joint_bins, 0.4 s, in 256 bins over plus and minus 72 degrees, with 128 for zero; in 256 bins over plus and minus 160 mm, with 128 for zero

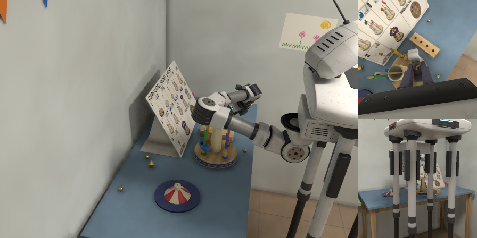R joints -7 106 87 132 112 78 -87, 506 -399 1034, 41 -40 -82, -70 -72 0, 19. Torso joints 682. Base. Camera 435 1162 1912, 19 -84 -51, -97 -23 3

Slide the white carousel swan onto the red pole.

129 127 131 129 131 127 126 3 128 128 128 128
